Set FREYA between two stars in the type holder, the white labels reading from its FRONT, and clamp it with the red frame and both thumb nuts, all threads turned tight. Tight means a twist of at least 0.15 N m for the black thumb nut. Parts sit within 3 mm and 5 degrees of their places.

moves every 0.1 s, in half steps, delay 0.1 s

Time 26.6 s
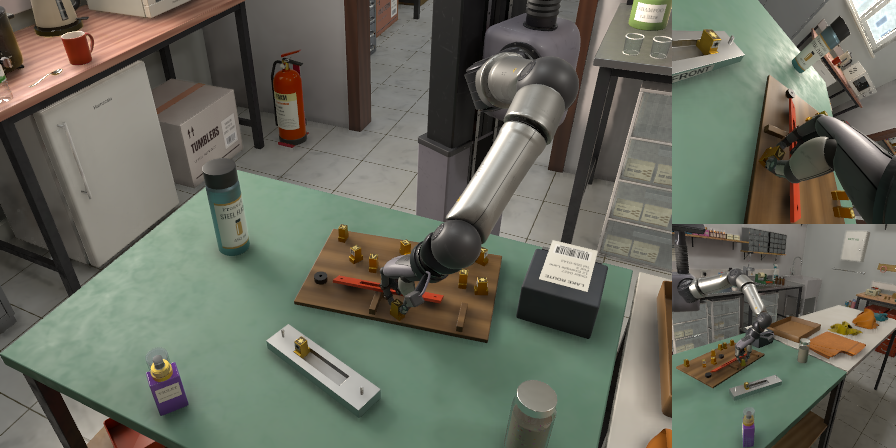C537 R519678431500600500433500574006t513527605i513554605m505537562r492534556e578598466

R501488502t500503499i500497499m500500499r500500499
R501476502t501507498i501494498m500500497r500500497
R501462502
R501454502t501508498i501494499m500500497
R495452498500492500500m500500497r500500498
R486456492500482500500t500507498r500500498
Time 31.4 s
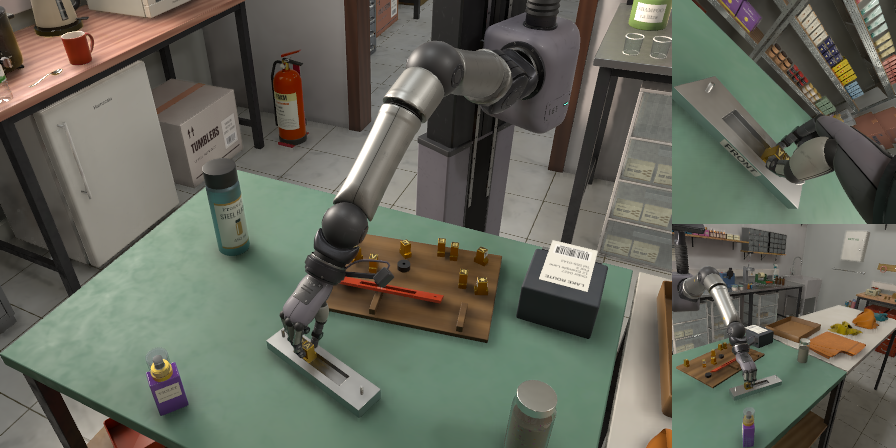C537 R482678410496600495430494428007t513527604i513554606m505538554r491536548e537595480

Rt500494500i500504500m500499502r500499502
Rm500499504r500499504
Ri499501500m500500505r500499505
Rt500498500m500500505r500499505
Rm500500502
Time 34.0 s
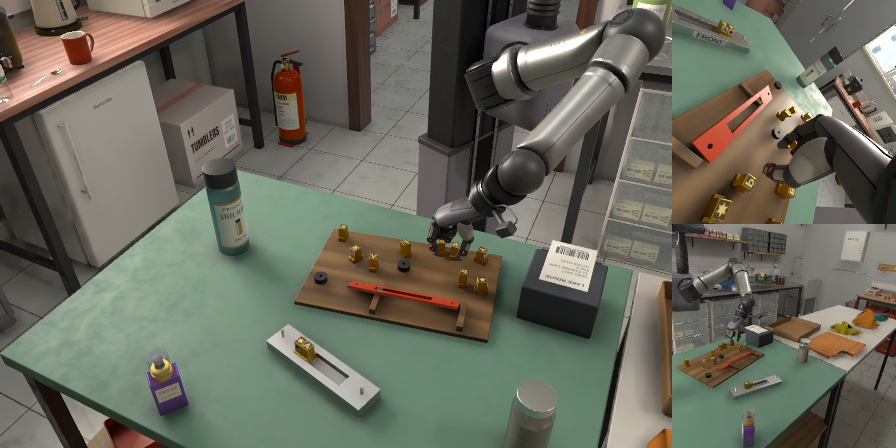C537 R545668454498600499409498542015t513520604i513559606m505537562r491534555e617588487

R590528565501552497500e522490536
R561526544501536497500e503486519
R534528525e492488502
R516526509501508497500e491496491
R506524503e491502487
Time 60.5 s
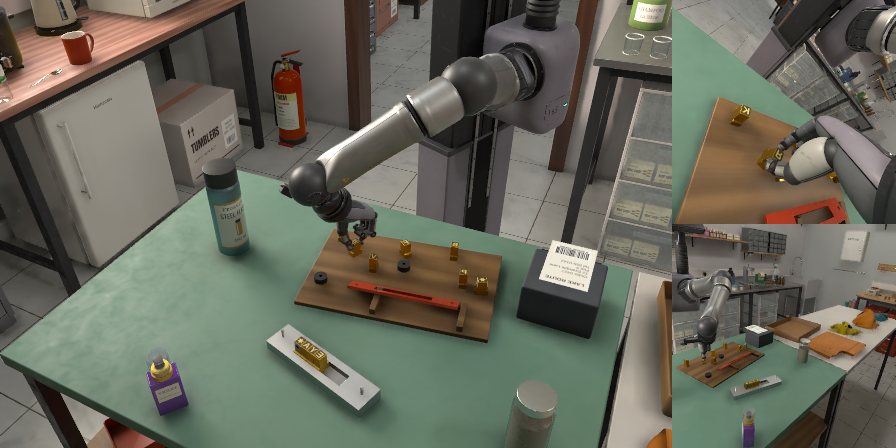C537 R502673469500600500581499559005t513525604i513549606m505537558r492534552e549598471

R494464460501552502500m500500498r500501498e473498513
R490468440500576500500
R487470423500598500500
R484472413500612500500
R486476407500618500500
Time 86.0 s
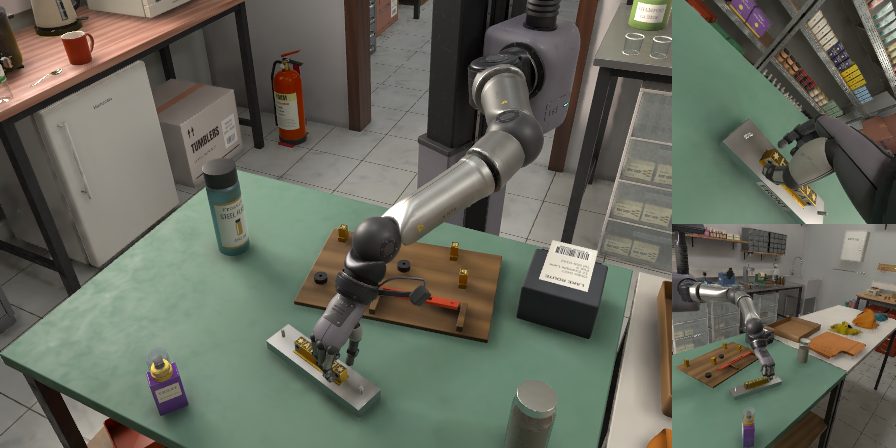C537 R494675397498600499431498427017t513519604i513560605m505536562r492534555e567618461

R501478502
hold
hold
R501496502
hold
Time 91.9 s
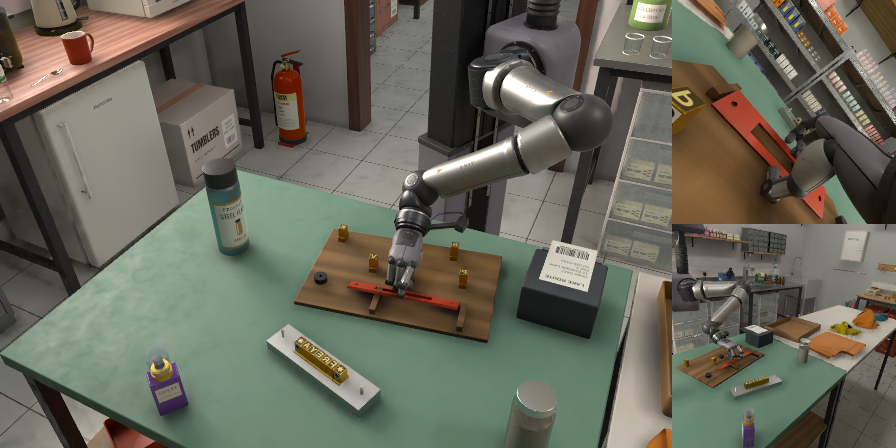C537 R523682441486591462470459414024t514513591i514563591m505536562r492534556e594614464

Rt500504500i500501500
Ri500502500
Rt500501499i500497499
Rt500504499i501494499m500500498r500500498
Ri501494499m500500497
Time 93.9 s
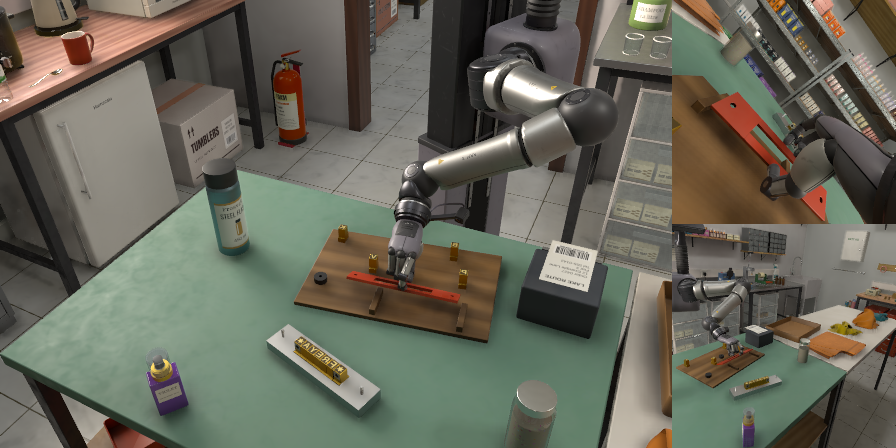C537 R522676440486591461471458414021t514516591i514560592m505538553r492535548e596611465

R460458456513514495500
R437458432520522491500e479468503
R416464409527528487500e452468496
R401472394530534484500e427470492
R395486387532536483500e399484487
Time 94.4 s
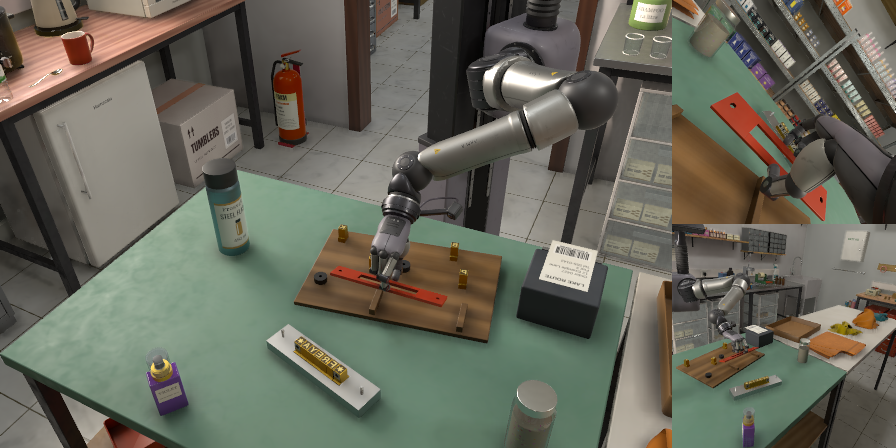C537 R513668430487595472459469414021t514516591i514560592m505538553r492536547e593604466

R391502384532538483500e381512483
R398516394527534483500e378548480
R412524409522530486500e384572484
R436528437515522490500
R462528464508516493500
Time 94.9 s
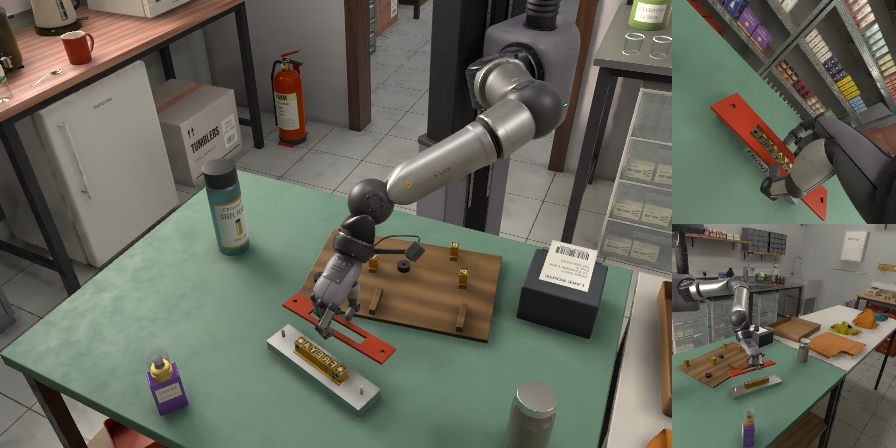C537 R492669408497600496436495423021t514516591i514560592m505538553r492536547e571608463

R482524485
R494518494
R499514498500500500500
R503510501
hold
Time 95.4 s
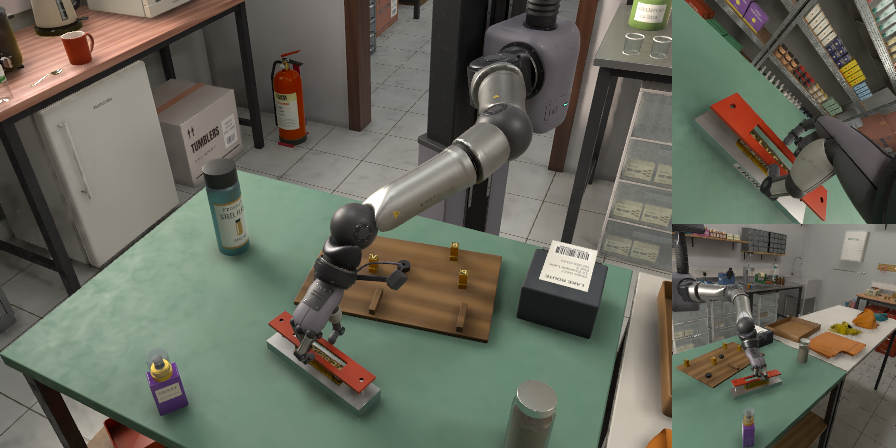C537 R487674403500600499431499427021t514516591i514560592m505538553r492536547e562615462

hold
R501498502
hold
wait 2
R500498504498500496500
R500500504496500493500
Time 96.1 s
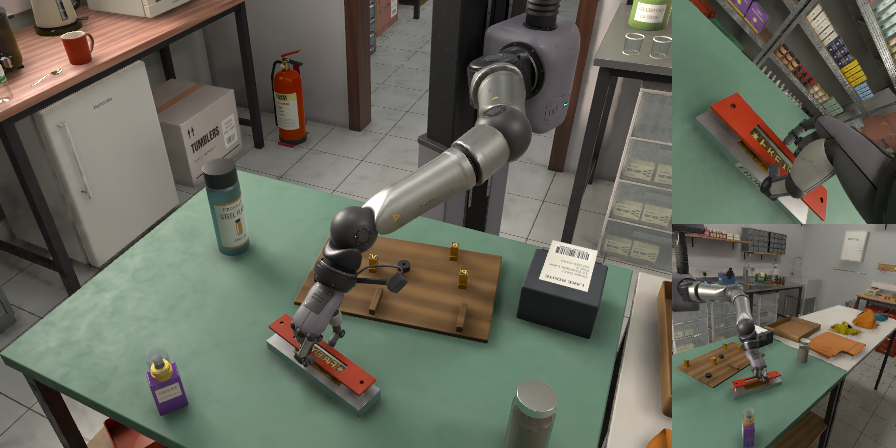C537 R487675403500600500431500427021t514516591i514560592m505538553r492536547e562616462

hold
R499502503
R501502502
R501504502
R501504502
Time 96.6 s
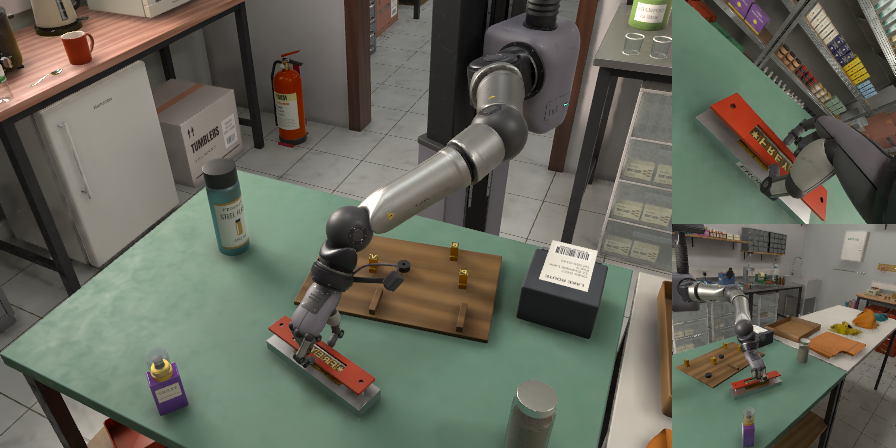C537 R487676403503600498431501427021t514516591i514560592m505538553r492536547e561615462

R501504502
hold
R503502501
hold
hold
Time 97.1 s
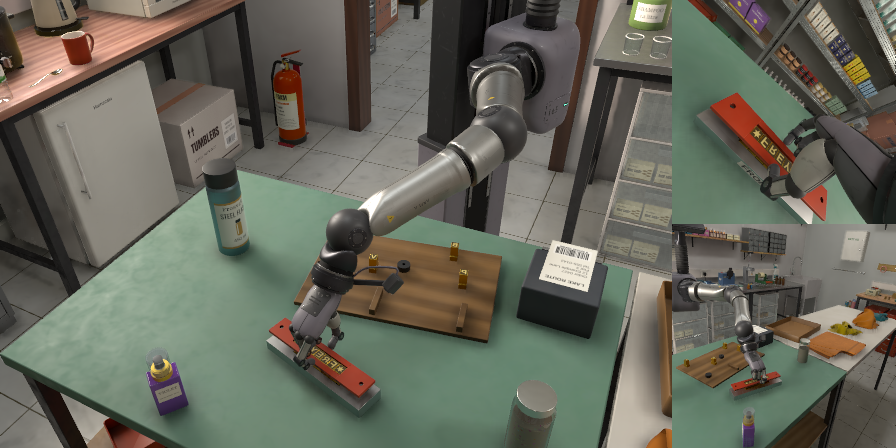C537 R487677403503600498431501427021t514516591i514560592m505538553r492536547e561616462

hold
R502496504498500501500
R502498504
hold
R504502503498502501500
hold
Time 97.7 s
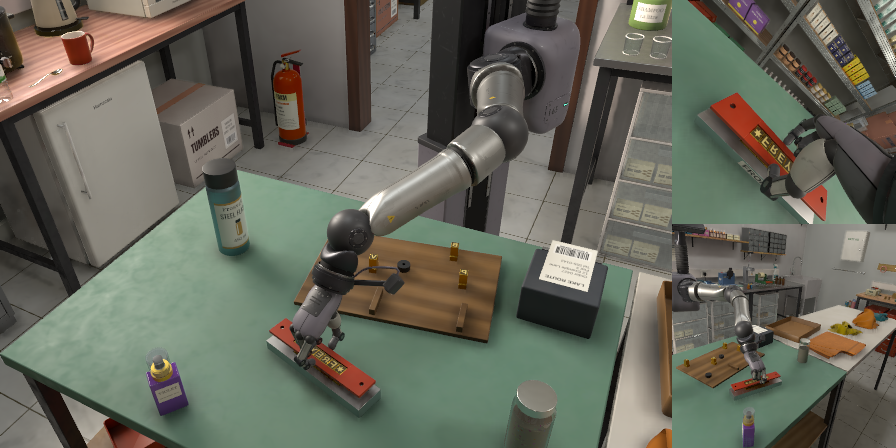C537 R487677403502600497431500427021t514516591i514560592m505538553r492536547e561616462

R503504501
R501502502
R501502502
hold
hold
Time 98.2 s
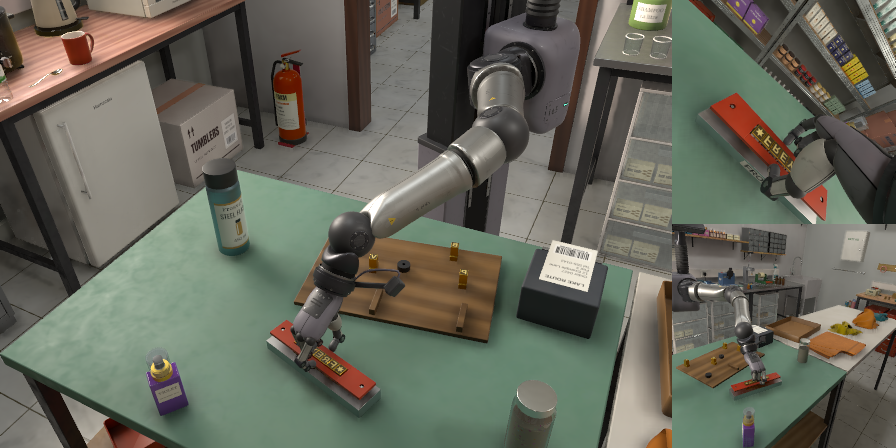C537 R487678403502600497431499428021t514516591i514560592m505538553r492536547e561616462

hold
R501500502
R499502503501498497500
R499506503t498505499i501492497
R499508503
R501510502500500500500
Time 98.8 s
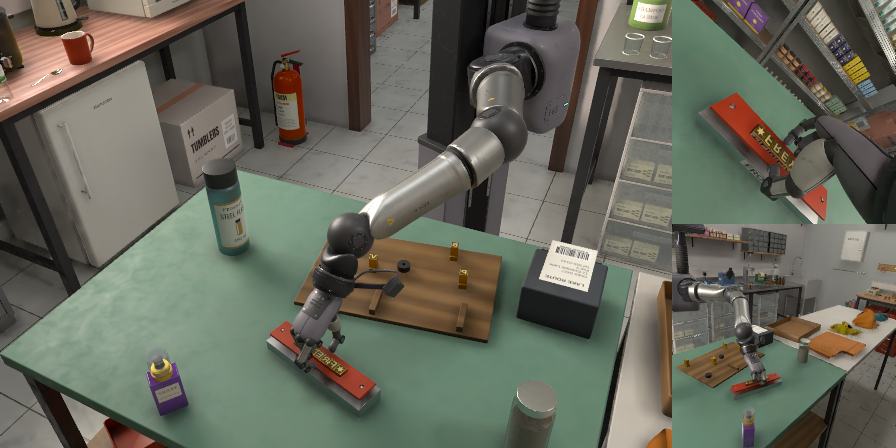C537 R487679403503600497431500427021t513516591i514560592m505538553r492536547e561617462

R501510502
hold
R501504502
hold
hold
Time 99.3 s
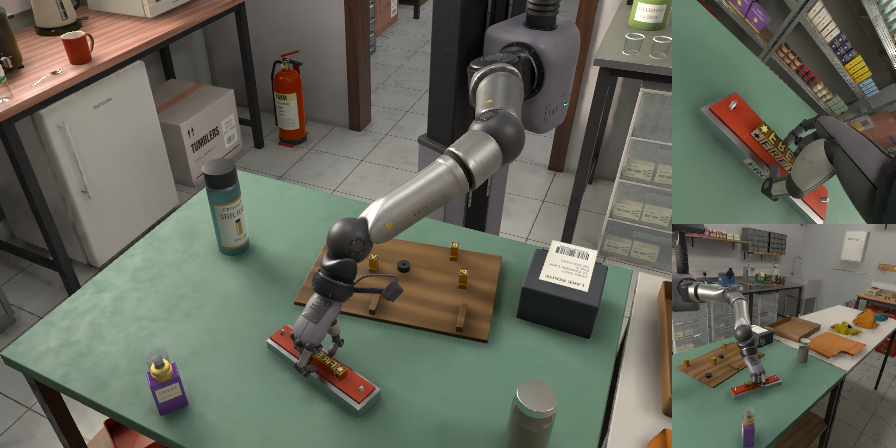C537 R487681403503600497431500427021t513516592i514560592m505538553r492536547e560618462

hold
Rt500503499i501496499
Rt500500501i500499500
Rt500498500i500502500
Rt500497500i500503500
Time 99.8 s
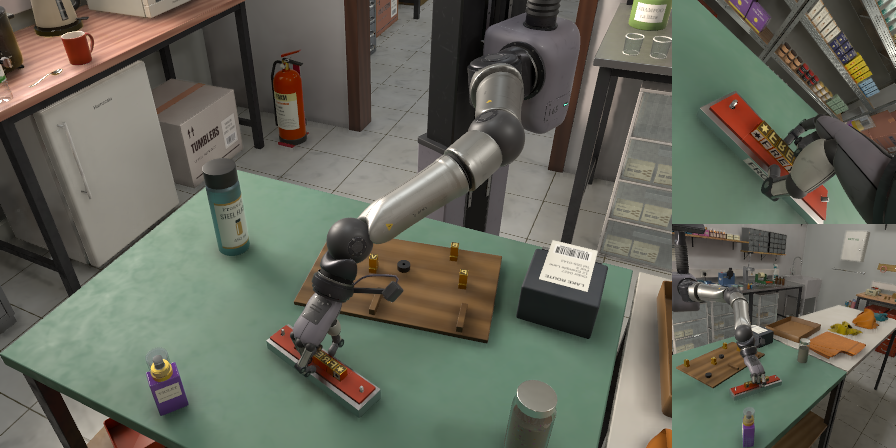C537 R487681403503600497431500427021t513516592i514560592m505538553r492536547e560618462

Rt499495500i499505500
Rt499492502i498511502m500499503r500499503
Rt500492503i499510503m500499506r500498505
Rt501495502m500499506r500498505
Rm500500505r500499505
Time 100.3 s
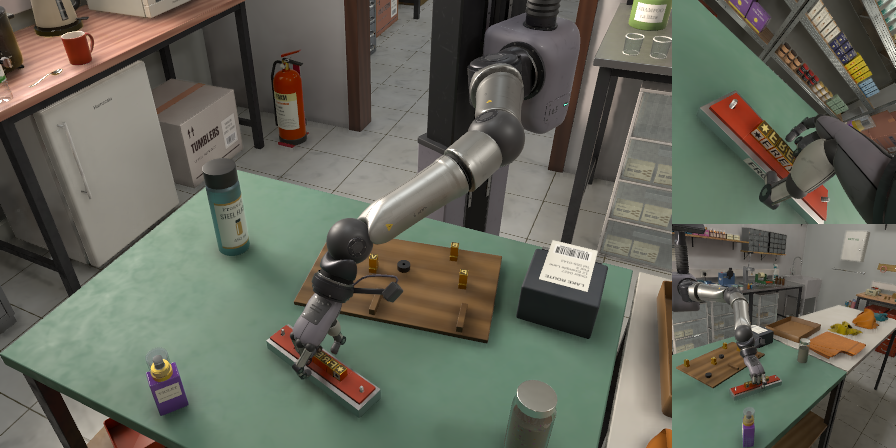C537 R487681403503600497431500427034t512507593i512571594m505537556r492534550e560618462

R504496503m500500504
R504490503m500500502
R501482502m500500502
R501470502r500500501
R501456502
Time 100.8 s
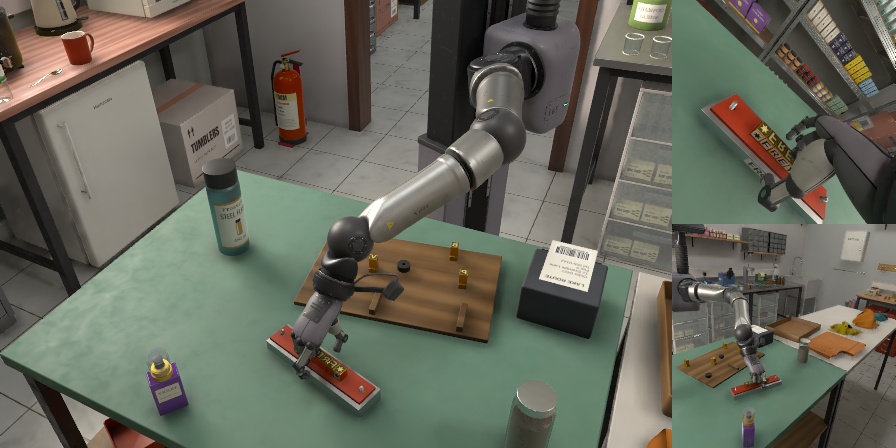C537 R487680403503600497431500427037t513505594i513573595m505536562r492533555e560617462

R501448502
R501452502
R501464502
hold
hold
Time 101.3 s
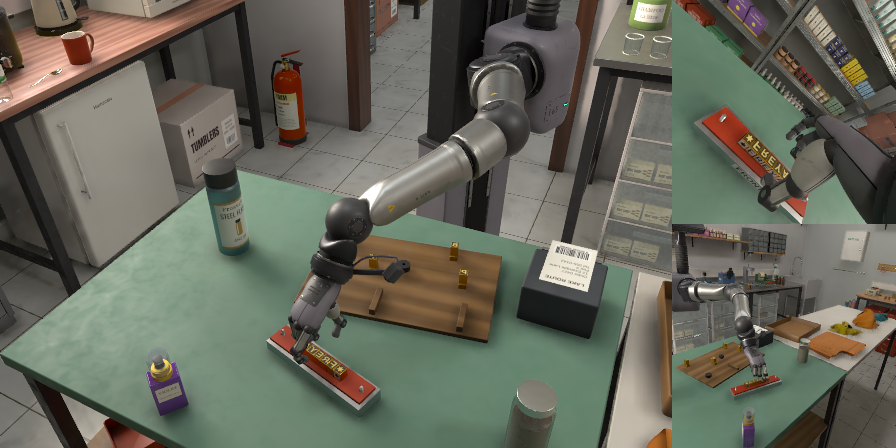C537 R487672403503600497431500427037t513505594i513573595m505536562r492533556e562614463

hold
hold
B496498499
B486493497
B474486495
B469484494
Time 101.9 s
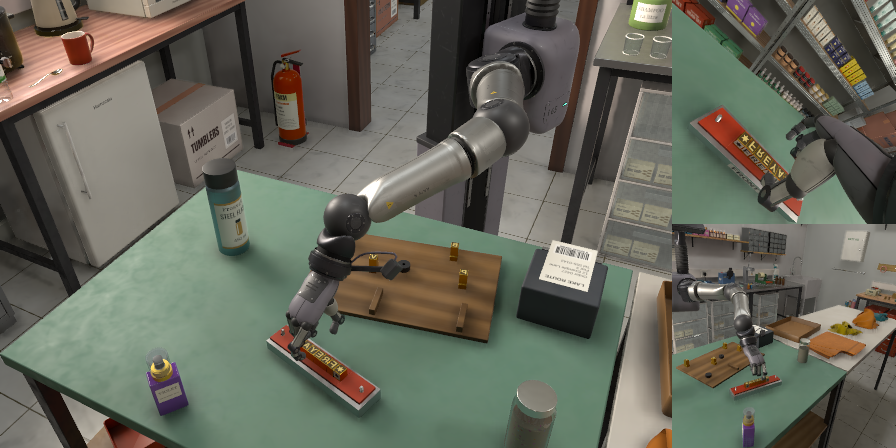C537 R485671404503600497431500428037t513505594i513573595m505536562r492533556e559613464

B475487495
B489492497
B503488499
B513478500
B515470500
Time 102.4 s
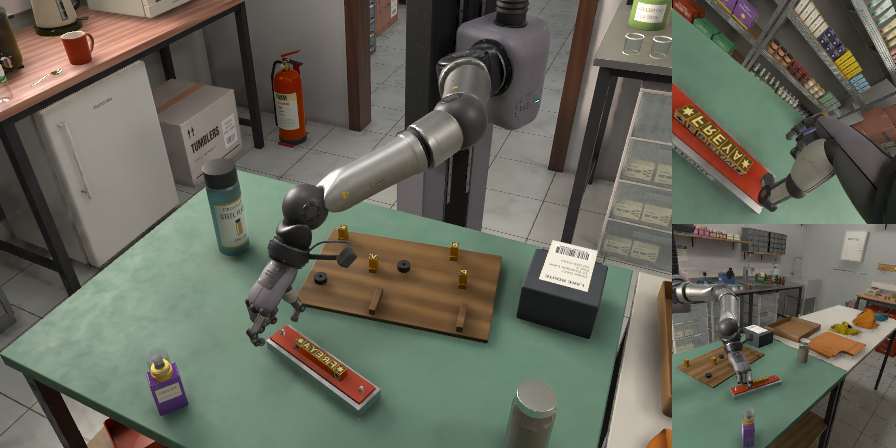C537 R471670410503600497430500429037t513505594i513573595m505536562r492533556e547613467

B513472500
B507484500
hold
hold
hold
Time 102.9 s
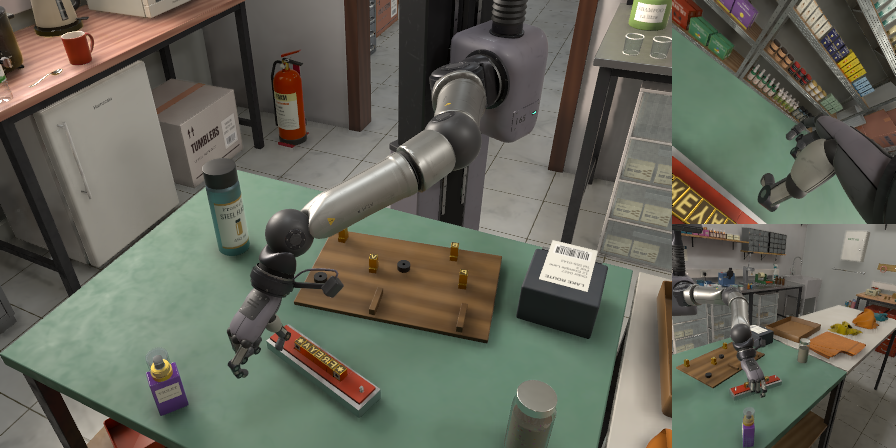C537 R466672398503600498430501429037t513505594i513573595m505536562r492533556e542613457

hold
hold
hold
hold
hold
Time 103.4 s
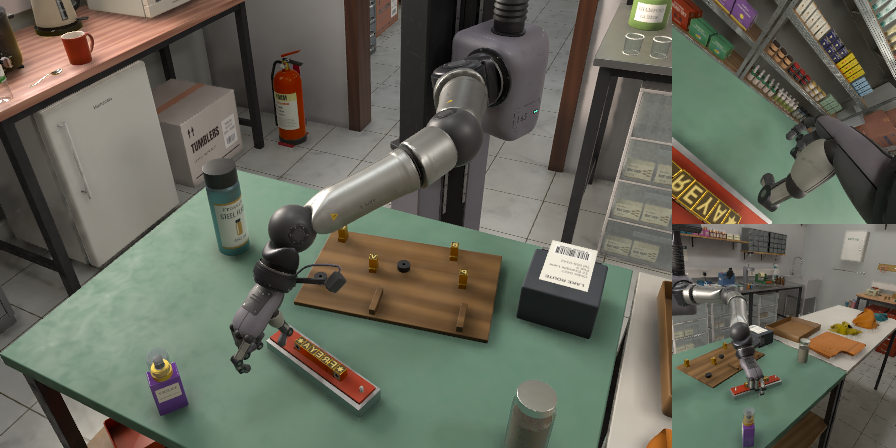C537 R466671399503600497430500429037t513505594i513573595m505536562r492533556e542613457

hold
hold
Rt500499502i500502503m500500503
Rt500495506i502507507m499503517
Rt500490509i504512509m499518534
Rt502486507i504513506m500545538
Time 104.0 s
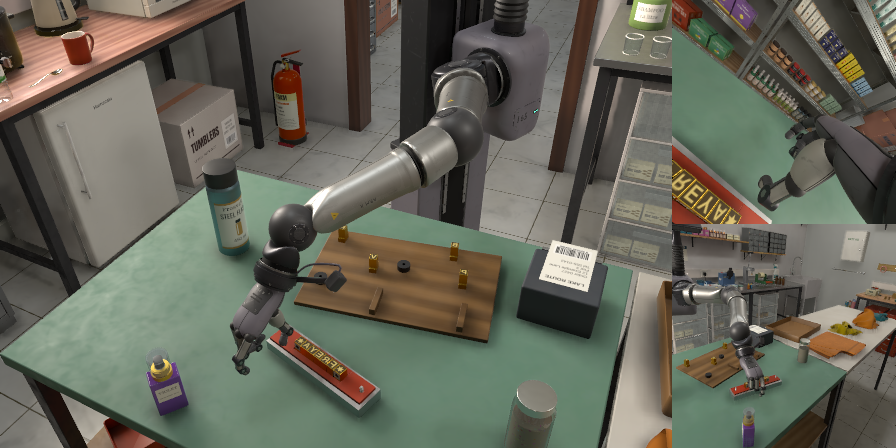C537 R466671399503600497430500429043t513502598i513578601m505537573r492533556e542613457

Rt500490503i505506502m501545524
Ri504503500m501535508
Rt499498499m501517500
Rt499499500m500508500
hold
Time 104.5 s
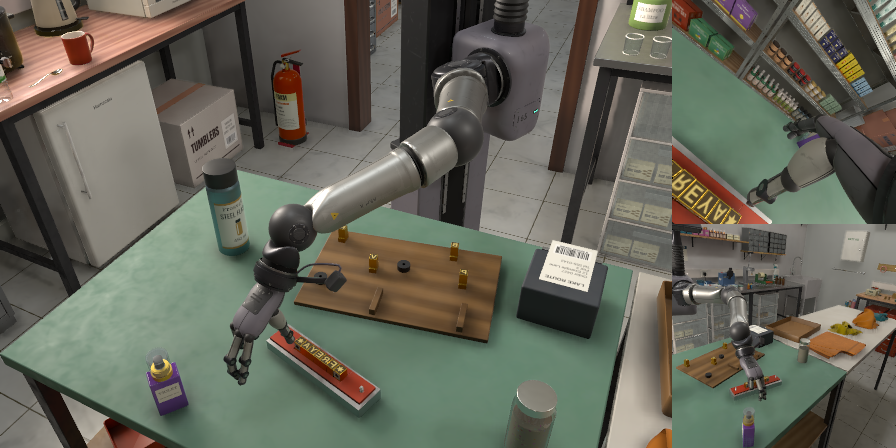C537 R466671399503600497430500429081t513490603i520590604m505588605r492533556e542613457

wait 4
R501492502
R501484502
R501474502
R501466502
R501466502
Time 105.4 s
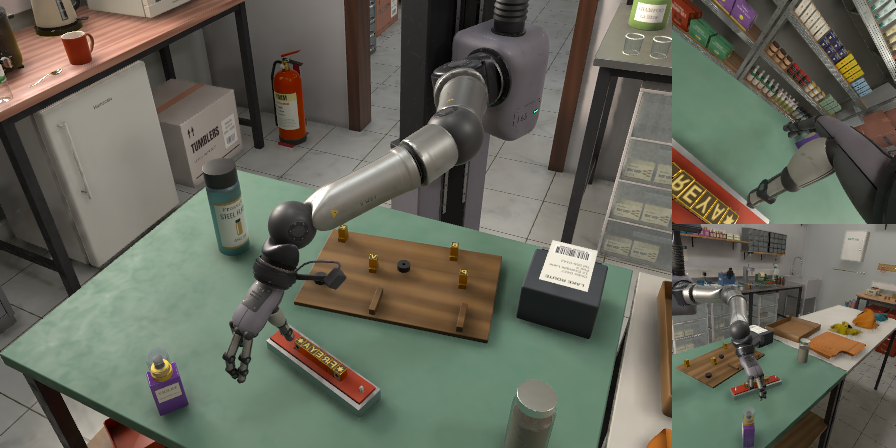C537 R466669399503600497430500429081t512490603i520589604m505590605r492533556e542613457

R503472501
R503482501
hold
hold
hold
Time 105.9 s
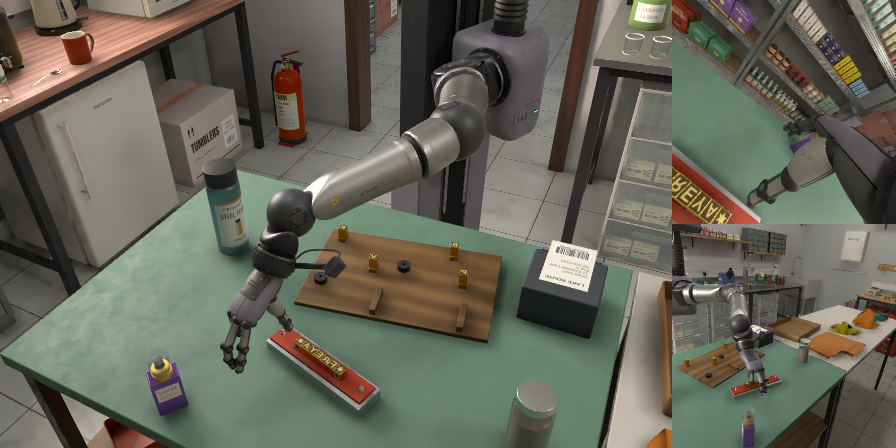C537 R466664399503600497430500429081t512490603i520589604m505590605r492533556e543611457

hold
R501496502498500501500
R498492497496500505500
R492486491490500510500
R488476484484500516500e508500498
R482466480478500522500e514504497
R475456480473502529500e519504496
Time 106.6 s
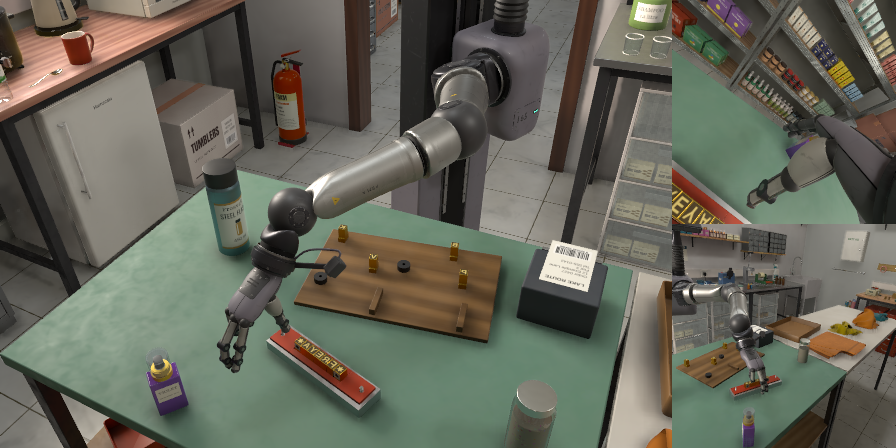C537 R465662397498600493430494429081t512490603i520589604m505590605r492533556e544610457

R467444482468508537500e523502496
R462434490466514542500e527506494
R455422502466522545500e532506496
R451414519466530549500e535504496
R448410541469540550500e535504496
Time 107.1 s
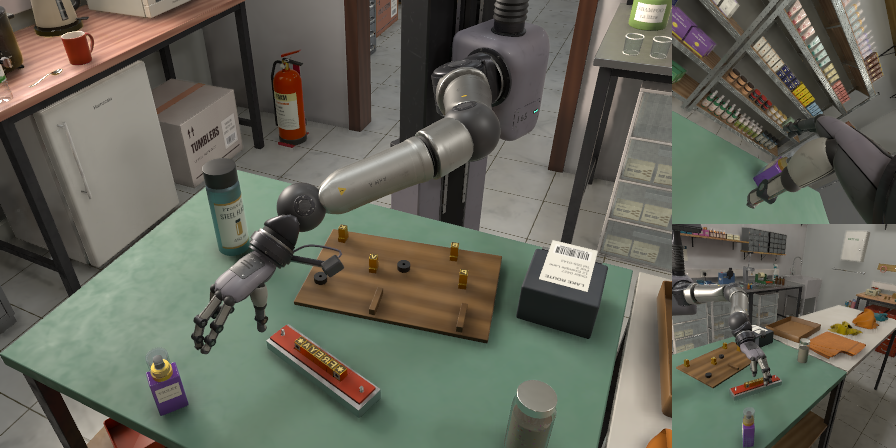C537 R457651393472592472432461438081t512490603i520589604m505590605r492533556e549611456

R451412567473552550500e539506496
R457418594476562543500e542510497
R467430620481572536500e545512498
R481448640486578524500e543512499
R498470653487582510500e544510500
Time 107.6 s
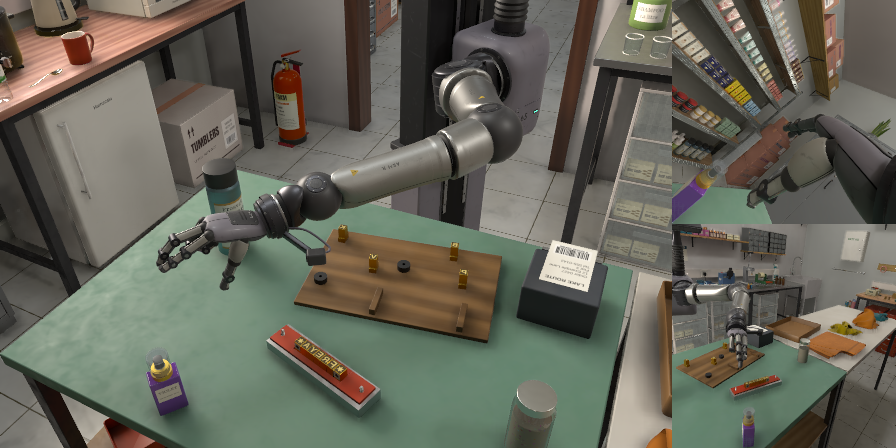C537 R446632407434570475435429474081t512490603i520589604m505590605r492533556e558612456

R518498658490582494500e545510502
R538522656489578481500e543510503
R558544642490572466500e544512505
R573562624489564456500e540512505
R585574601486552448500e538510506
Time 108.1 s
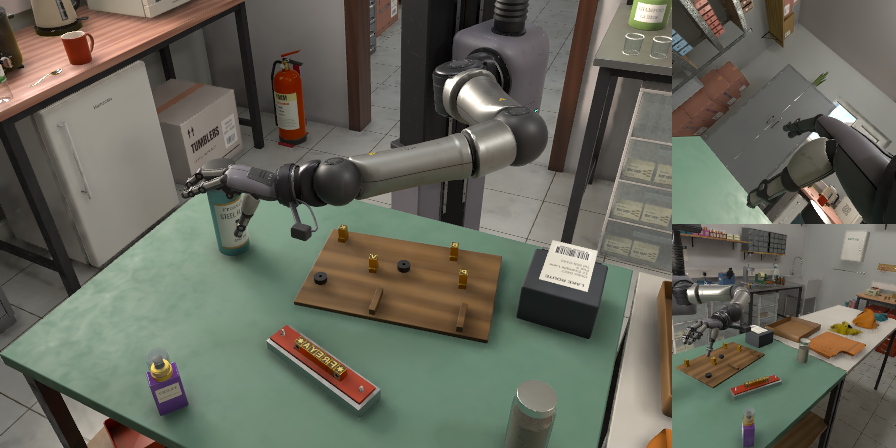C537 R449632440431572510430431519081t512490603i520589604m505590605r492533556e567614456

R592580577483542443500e533510506
R594578552480530440500e533512506
R593572530478520441500e529510506
R588562512477510447500e526510506
R579552501478504453500e519506505
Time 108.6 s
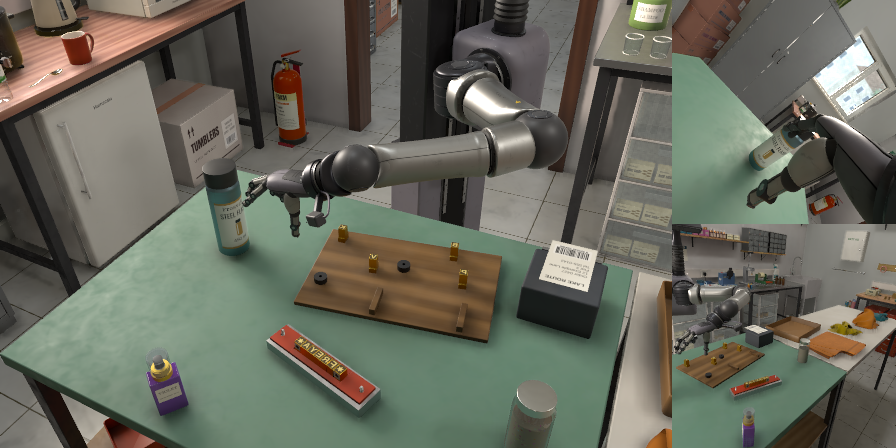C537 R469649456469594515419466548081t512490603i520589604m505590605r492533556e575616458

R568540494480500461500e519506505
R553530493484498468500e514504504
R540520493487496477500e508506502
R525512495492498486500
hold
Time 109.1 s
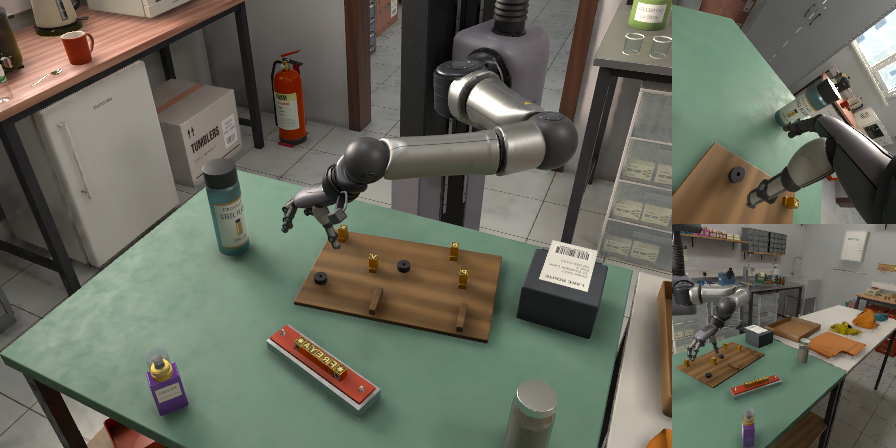C537 R483658455497600502414496551081t512490603i520589604m505590605r492533556e580618459

R504502500498500497500
hold
hold
hold
B500501499
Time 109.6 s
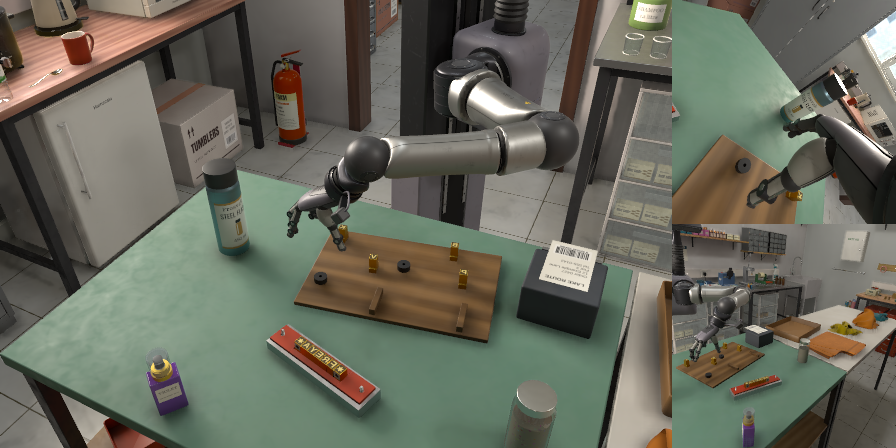C537 R485659454500600500414500550081t512490603i520589604m505590605r492533556e580618459

B499502497
B498503496
R502496503 B499501498
B502496500
B504492500
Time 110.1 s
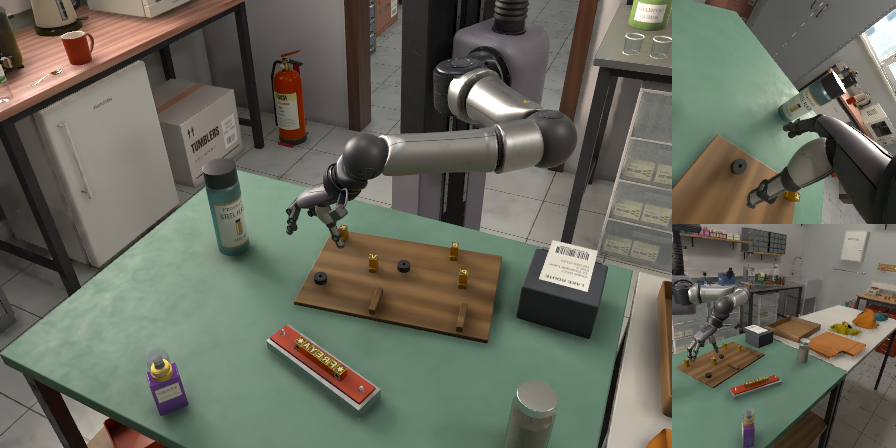C537 R485659456500600500414500551081t512490603i520589604m505590605r492533556e579618460

B503493500
hold
R503496505
hold
hold
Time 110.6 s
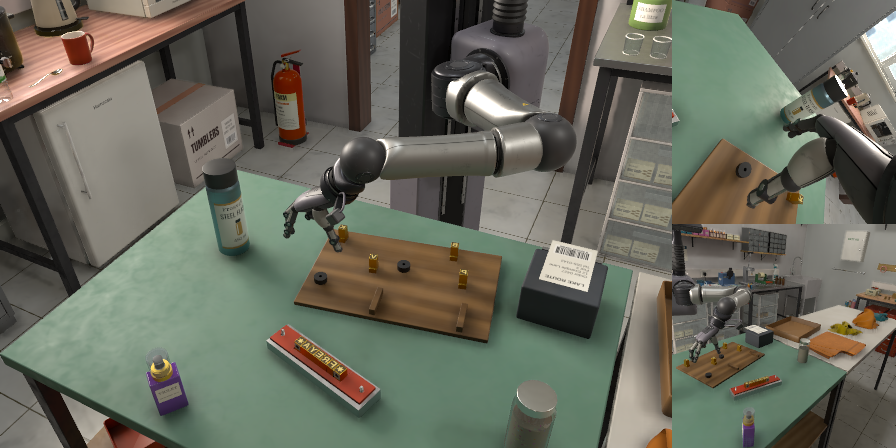C537 R484659454500600500414500551081t512490603i520589604m505590605r492533556e578618457

hold
hold
hold
R501500502500496500500t500507501i500495501m500497500
R501504502500488500500t500516501i500486501m500488500
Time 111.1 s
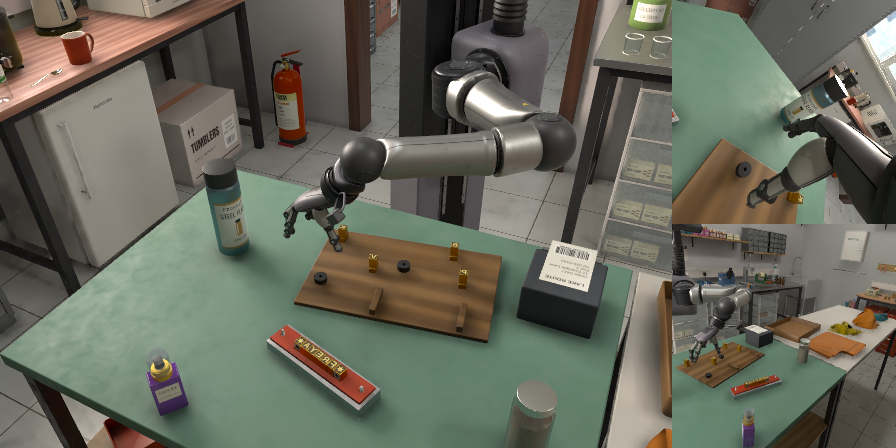C537 R484659454500600500414500551081t512490603i520589604m505590605r492533556e578618457

R503512501500468500500t500515501i500486501m500488500
R504516502500448500500t500512500i500489500m500488500
R505522501498424501500t500512500i500489500m500488500e514436517
R505524501498408501500t500507500i500489500m500488500e496406521
R505526504498402501500t500507500i500496500m500489500e475394521
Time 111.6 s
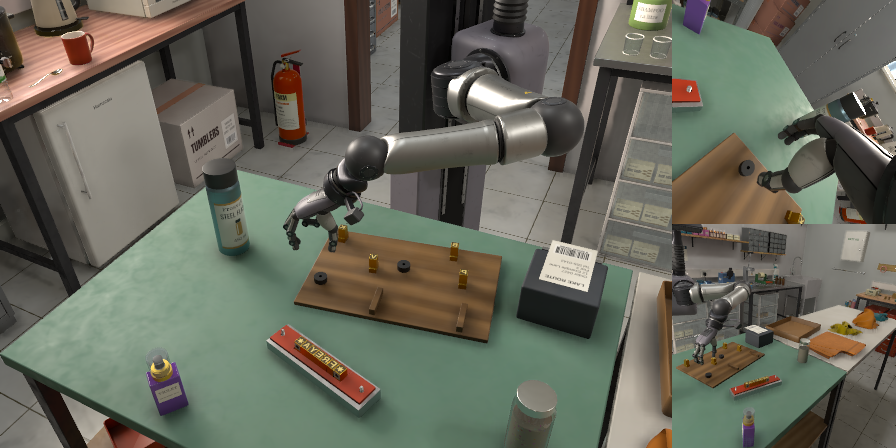C537 R484662454501600500402501520047t513511605i520569606m505571605r492533556e581612459

R506526506501402502500t500504500i500495500m500495500e460416514
R504528507501402502500t500501500i500498500m500499500e449458500
R505528504501396502500t500505499i500495499m500498499r500501499
R503528501499394503500t500501500i500499500m500499500r500501500
R503524501499398503500t500505499i500497499m500497499r500500499
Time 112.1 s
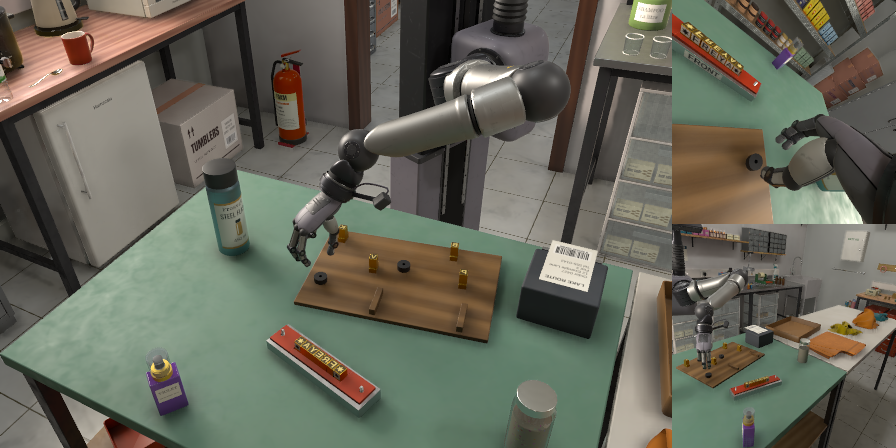C537 R485669454502600500413502450034t513516604i520562605m505564605r492534555e573598461

R501522502498414504500t500499500i500501500m500499500r500500501
R501518502499438503500
R503516501498462501500m500501501
R503514501500482500500
R503512501
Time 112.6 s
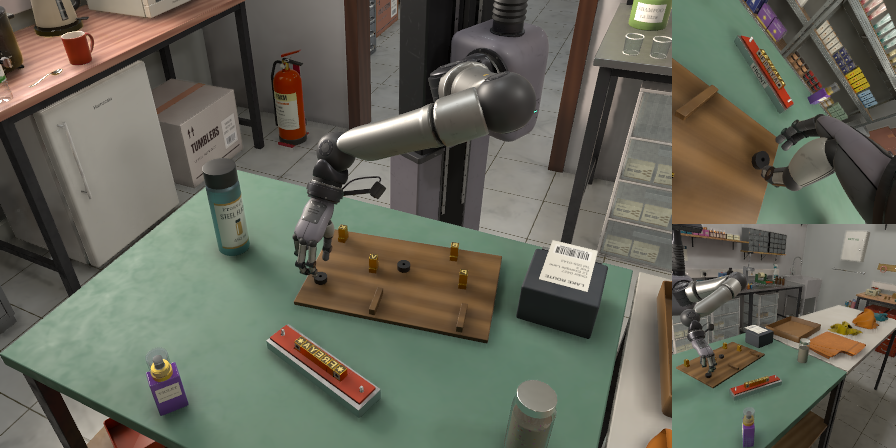C537 R485673454500600500448500414034t512516604i520563605m505563605r492534556e561600458

R501508502
R501504502
hold
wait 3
R501498502500502500500
hold
